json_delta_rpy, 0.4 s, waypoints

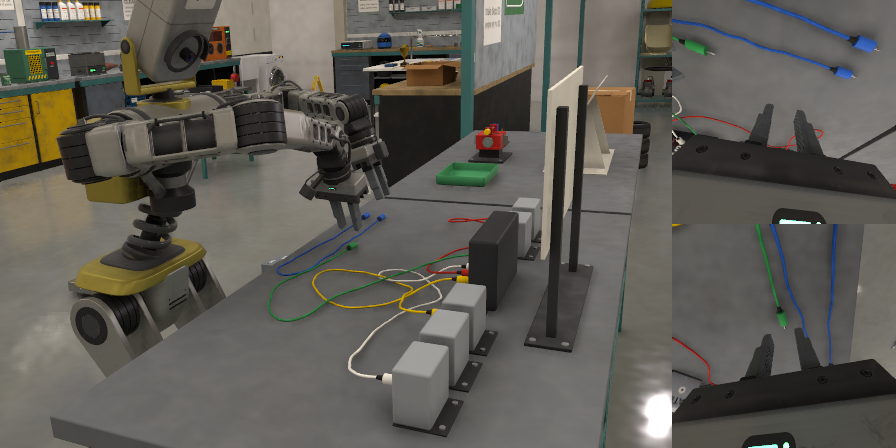R 329 225 63, 5 34 -94, -99 16 0, 30. L 348 380 95, 35 0 -94, 0 100 0, 30. Base. Camera 916 -1090 491, -41 87 -29, 91 41 -4

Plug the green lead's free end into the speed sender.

{"right": {"position": {"x": 0.1, "y": -0.1, "z": -27.3}, "grip": 0.22}, "left": {"position": {"x": 0.0, "y": -0.1, "z": 0.0}}}
